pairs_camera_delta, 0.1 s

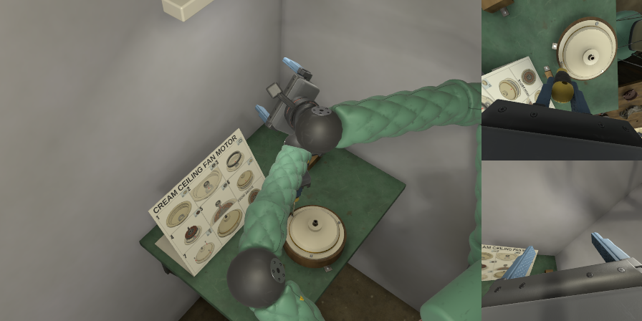R 75 -163 1087, -34 -51 79, 49 -81 -32, 110. L 171 87 1555, 4 60 80, 30 76 -58, 31. Camera 2392, -4 -60 -80

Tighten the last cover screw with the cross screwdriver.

R: position x=-1 y=+0 z=+1 rotation rx=+0.0 ry=+0.0 rz=+0.0 | L: position x=-1 y=+1 z=+2 rotation rx=+1.1 ry=+15.9 rz=+21.2 grip=-11
